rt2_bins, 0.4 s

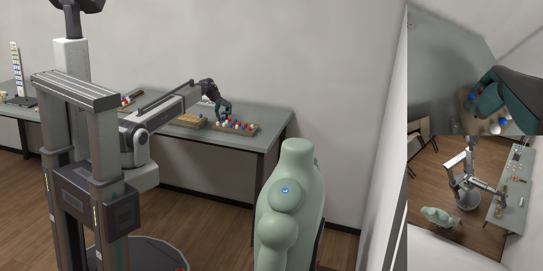R 763 79 824, 0 0 -100, 91 -42 0, 11, tips 15 27 122, 15 69 123, 6 36 87, -9 32 78, -18 32 70. Base. Camera -931 -1347 1673, 67 62 -40, 69 -73 2

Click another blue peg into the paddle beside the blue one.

0 127 128 129 128 128 130 247 128 132 128 129 122 127 128 128 128 128 128 128 128 128 128 128 128 128
